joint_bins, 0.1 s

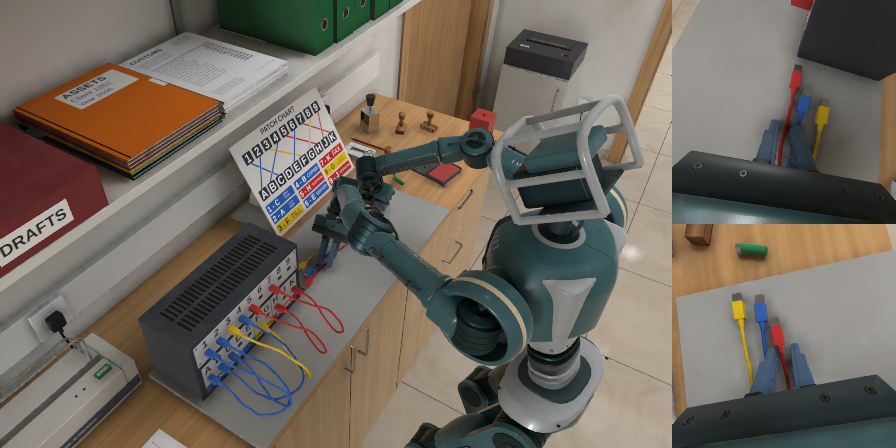R joints 94 7 -120 51 -89 83 122, 608 -169 29, 8 -41 -91, -98 -22 1, 19. L joints 93 -6 -126 42 -78 97 146, 557 120 33, -13 53 -84, 97 23 0, 17. Torso joints 403. Base. Camera -232 903 1150, 52 -54 -66, -73 -69 0

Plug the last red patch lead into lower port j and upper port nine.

128 128 128 128 128 128 128 45 128 128 128 128 128 128 128 39 128 128 128 128
